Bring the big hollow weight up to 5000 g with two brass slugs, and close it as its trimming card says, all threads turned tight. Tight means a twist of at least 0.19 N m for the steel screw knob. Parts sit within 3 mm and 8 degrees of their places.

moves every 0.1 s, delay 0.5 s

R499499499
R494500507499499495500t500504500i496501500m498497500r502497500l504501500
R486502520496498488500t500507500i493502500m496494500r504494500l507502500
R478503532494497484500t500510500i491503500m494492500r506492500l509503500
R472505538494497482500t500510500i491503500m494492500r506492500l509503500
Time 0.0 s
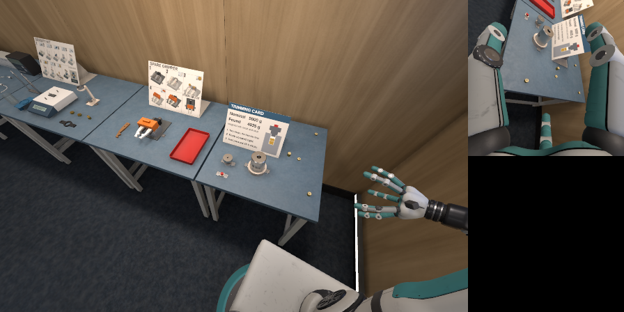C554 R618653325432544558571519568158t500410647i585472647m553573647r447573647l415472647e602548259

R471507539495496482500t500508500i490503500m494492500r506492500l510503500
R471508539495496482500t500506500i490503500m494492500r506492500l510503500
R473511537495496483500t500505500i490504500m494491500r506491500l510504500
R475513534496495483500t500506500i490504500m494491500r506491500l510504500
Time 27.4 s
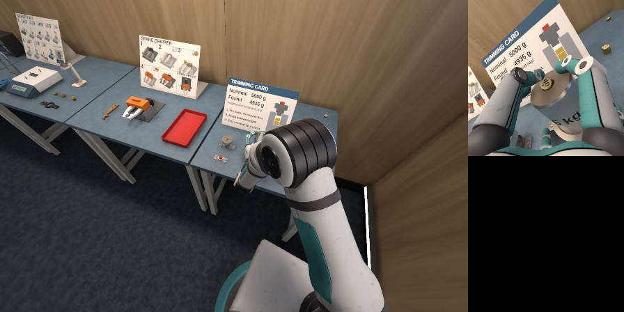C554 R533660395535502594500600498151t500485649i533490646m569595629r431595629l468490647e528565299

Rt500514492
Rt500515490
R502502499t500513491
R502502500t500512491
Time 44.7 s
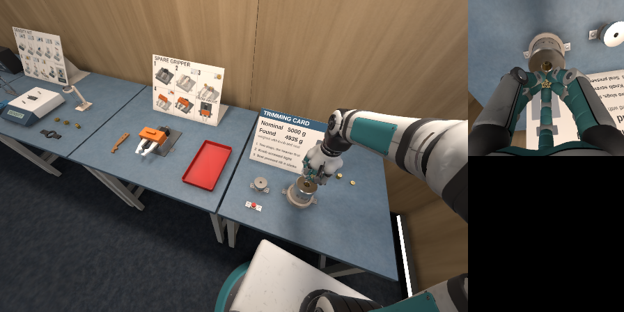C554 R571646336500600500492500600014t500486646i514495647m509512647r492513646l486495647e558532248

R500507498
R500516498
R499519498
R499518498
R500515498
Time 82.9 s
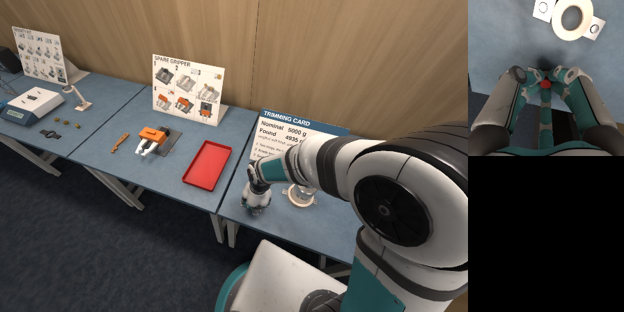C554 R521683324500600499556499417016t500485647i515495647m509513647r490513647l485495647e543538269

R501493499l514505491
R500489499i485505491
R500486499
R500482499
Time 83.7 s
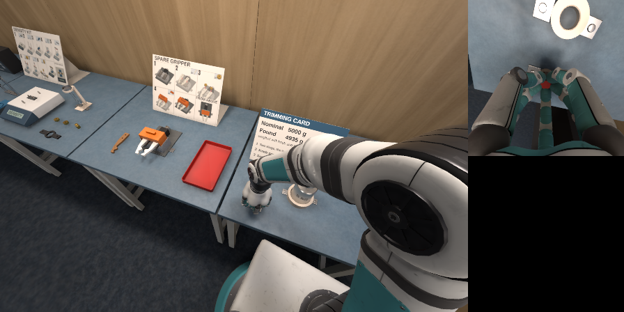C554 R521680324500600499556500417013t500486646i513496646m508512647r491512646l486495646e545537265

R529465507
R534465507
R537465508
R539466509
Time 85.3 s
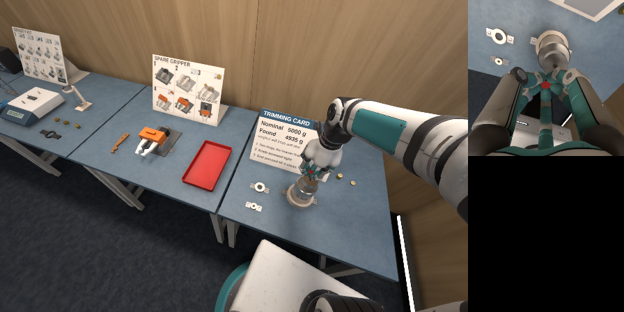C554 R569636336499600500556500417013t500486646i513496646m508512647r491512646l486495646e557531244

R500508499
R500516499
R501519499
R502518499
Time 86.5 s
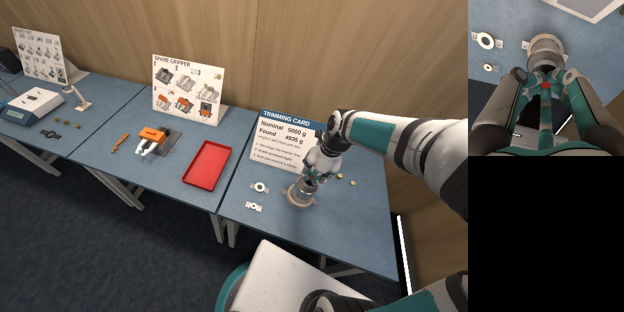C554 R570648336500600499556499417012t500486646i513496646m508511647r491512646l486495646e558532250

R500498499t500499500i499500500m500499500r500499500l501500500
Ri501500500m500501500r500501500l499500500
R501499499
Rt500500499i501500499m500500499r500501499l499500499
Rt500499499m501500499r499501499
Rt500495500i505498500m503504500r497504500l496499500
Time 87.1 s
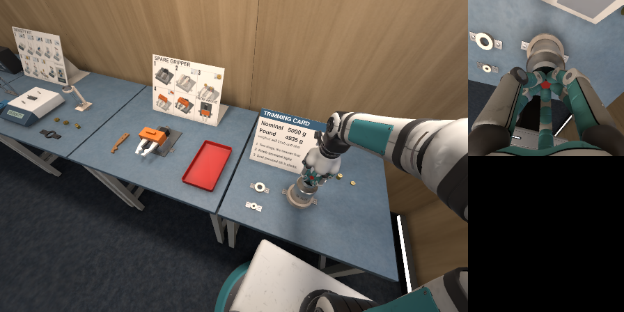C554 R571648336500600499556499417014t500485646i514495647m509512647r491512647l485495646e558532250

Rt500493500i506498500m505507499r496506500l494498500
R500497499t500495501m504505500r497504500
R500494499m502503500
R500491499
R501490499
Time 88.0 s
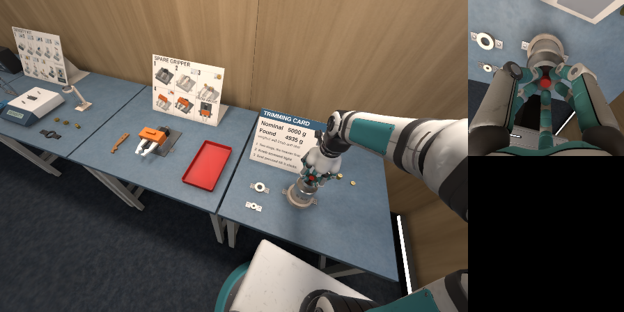C554 R571646336500600499556499417030t500477647i521493646m514519646r487518646l478493646e558532249

Rt500504500i498501500m499498500r502498500l502501500
R500500498t500507500i494502500m496495500r504495500l506502500
Rt500505500i491503500m495492500r506492500l509503500
Rt500505500i496501500m497496500r503496500l507502500
Rt500505500i495501500m497496500r503496500
R501500499t500502499i497501499m498498499r502497499l503501499
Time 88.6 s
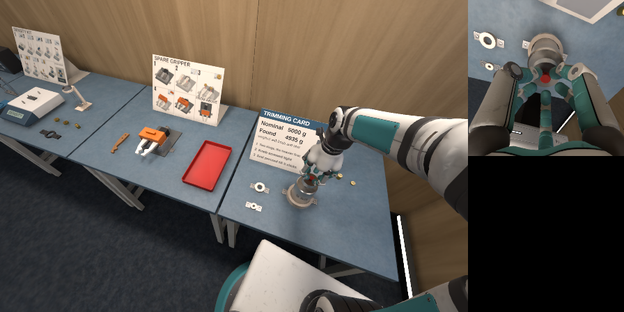C554 R571644336500600499556499417030t500477647i521493646m513519646r486518646l478493646e558532248

R501503499t500509495i486505493m492489493r509488492l512504493
R500505499t500501500i498501500m499498500r501499500l502501500
R500506499t500504498i494502497m496495497r504495497l505502497
R500506499t500501499i499501499m499498499r501498499l501501499
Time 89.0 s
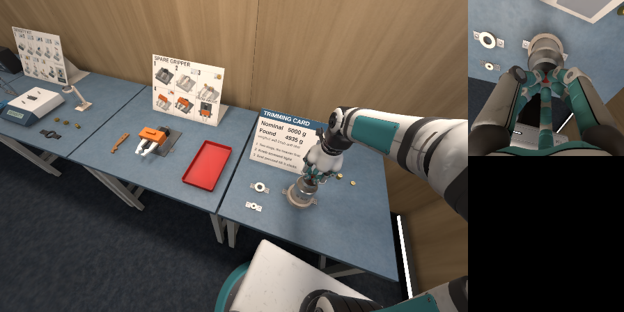C554 R570644336500600499556499417015t500485647i515495646m509513647r491512647l486495646e558532248

R501506498t500499500i501500500m500501500r499501500l499500500
R501507499t500502499i496501498m497497498r503496498l504501498
R500507499t500505498i494502497m496495497r504495497l506502497
hold
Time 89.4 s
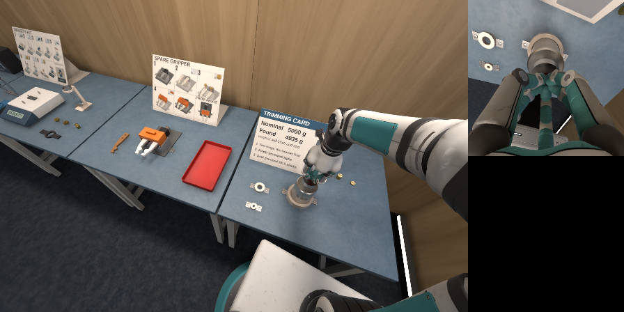C554 R570646336500600499556499417007t500488646i510497646m507510646r494509646l489496645e558532249

hold
R501501499t500502499i497501499m498498499r502497499l503501499
R501494499t500499500i499500500m500501500r500499500l500499500
R501486499i501500500r500501500l499500500
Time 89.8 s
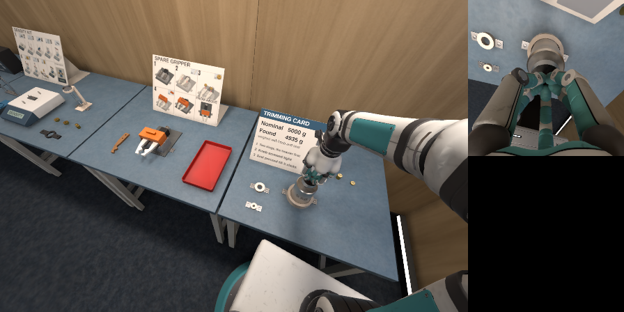C554 R570647336500600500556500417007t500488645i511496645m507509645r494509645l489496645e558532250

R501478500501500500500t500495500i505498500m503504500r497504500l495499500
R501475504505500500500t500492501i509497501m505507501r495507501l491498501
R502474509511500499500t500489501i511497501m507509501r493510501l489497501
R503473513515500498500t500488501i512496501m507510501r492511501l488496501
R503474516517500497500t500489500i512496501m507510501r492511501l488496501
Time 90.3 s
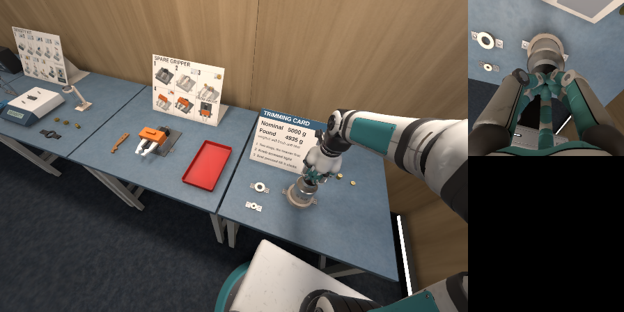C554 R570645336500600499556499417008t500487646i511496646m507510646r493509645l489496645e558532248

R503476517518499497500t500489499i512496500m507510500r493510500l488496500
R503478516518499497500t500489500i512496500m507510500r493510500l488496500
R503481514517500498500t500489500i512496500m507510500r493510500l488496500
R502486511514500498500t500492500
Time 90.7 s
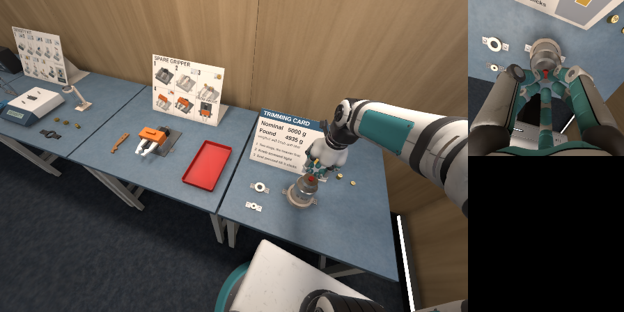C554 R571634339501599511556508417027t500478647i520493646m513517646r488517646l479493646e557531239

R502492506508500499500m503504500
R501497501t500498500
R501499500
hold
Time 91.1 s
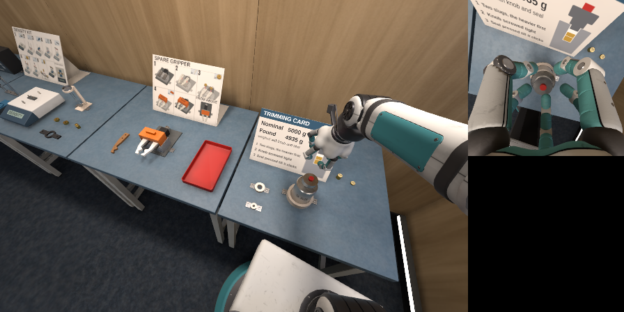C554 R572624348505593537557528423056t500463646i534489647m521529647r479529646l465489646e555531229

hold
hold
hold
hold
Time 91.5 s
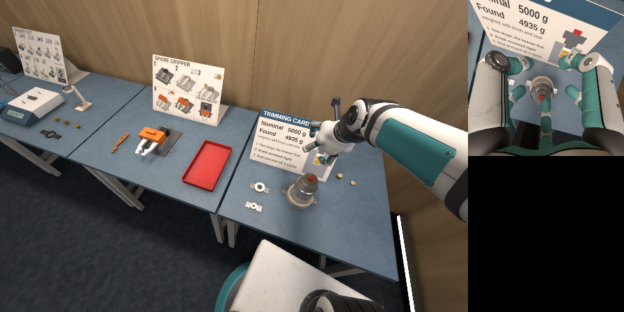C554 R572621351506589546557535426069t500457646i541487647m525534647r475534647l459487646e555531227

hold
hold
hold
hold
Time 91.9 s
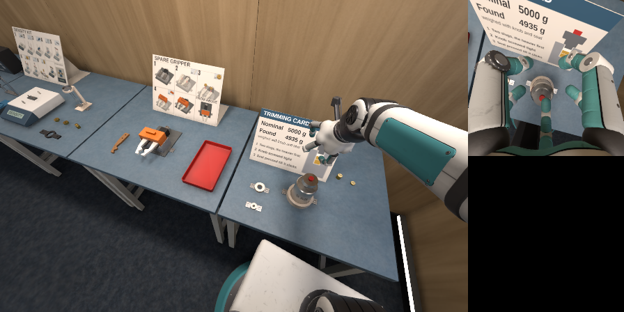C554 R572621351506589546557535426069t500457646i541487647m525535647r475534647l459487646e555531227

hold
hold
hold
hold
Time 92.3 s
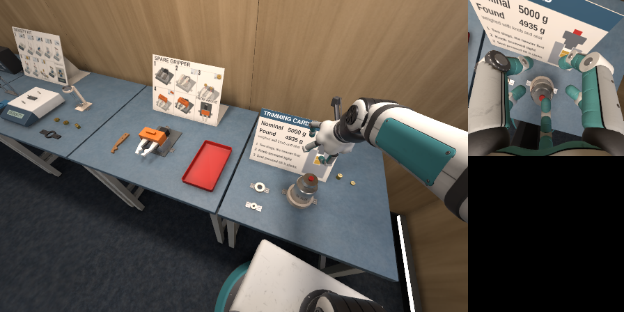C554 R572621351506589546557534426069t500457646i541487647m525535647r475534647l459487646e555531227

done
